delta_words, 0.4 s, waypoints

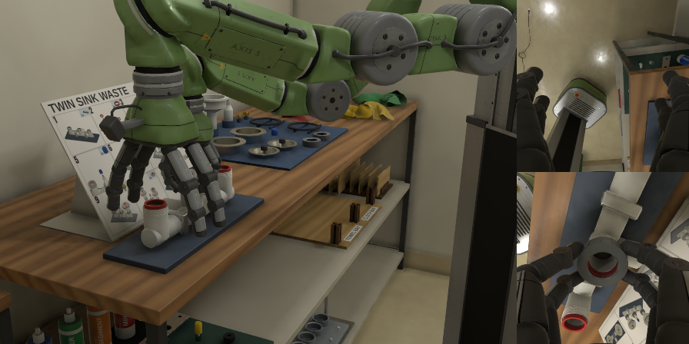R -135 394 1151, 0 100 0, -100 0 5, 39, tips 18 -28 146, 18 27 146, -18 27 146, -18 -28 146. L -119 280 716, 0 100 0, -82 0 57, 126, tips 18 74 147, 18 -74 147, -18 -74 147, -18 74 147. Base. Camera 492, 0 31 95, 100 0 0

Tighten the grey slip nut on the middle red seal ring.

R right 0 tipaway 0 open 4t500498500i500503500m500503500r500498500 L right 0 B500500500
